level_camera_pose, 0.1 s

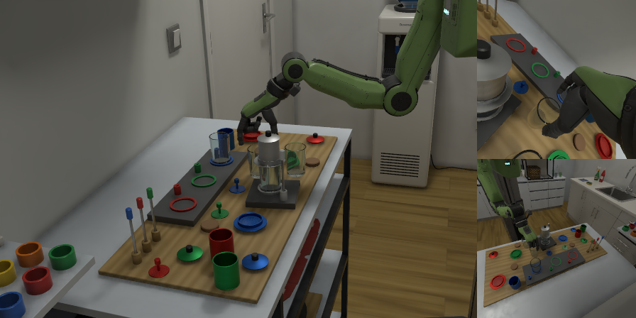R 13 593 1381, 0 100 0, -100 0 5, 50, tips 15 3 124, 15 91 126, 7 44 74, -10 40 66. Base. Camera 709, -3 42 91, 100 6 0
R503648595500600500400500505050t500500500i500500500m500500500r500500500 B500500500

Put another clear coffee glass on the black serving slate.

R503652595500600500400500505045t500504500i500497500m500500499
